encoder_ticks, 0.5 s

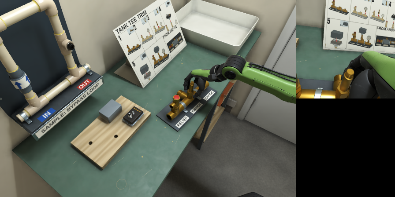R joints 14 7 80 -55 41, 592 -215 83, 16 28 -95, 83 -56 -3, 40, tips 15 19 124, 24 74 125, 6 75 125, -10 41 66. Torso joints 901. Base. Camera 446 409 773, 32 -56 -77, -87 -48 -1
2210,2130,2954,1422,2519,40,15,19,124,24,74,125,6,75,125,-10,41,66,901,0,0,2048

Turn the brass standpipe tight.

2249,2101,2930,1401,1958,36,15,23,124,24,70,125,6,71,125,-10,41,66,901,0,0,2048
